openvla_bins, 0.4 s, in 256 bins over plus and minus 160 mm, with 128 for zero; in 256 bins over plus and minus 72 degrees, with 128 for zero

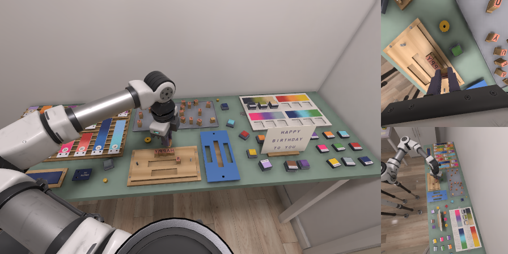R -81 46 624, 0 66 75, 30 -71 63, 16. Base. Head -13 48. Camera 571, 0 -67 -74

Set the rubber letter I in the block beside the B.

140 157 106 128 106 104 21 128 128 128 128 128
